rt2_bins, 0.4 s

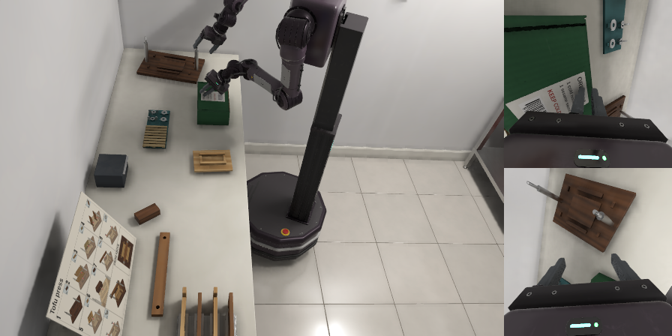R 579 -152 1007, 52 11 -85, -62 -64 -46, 88. L 484 49 905, 64 11 -76, 75 13 65, 12. Base. Camera -191 1619 2180, 17 -68 -72, -93 -34 10

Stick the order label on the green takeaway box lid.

0 128 128 128 128 128 128 52 117 123 137 128 128 128 224 128 128 128
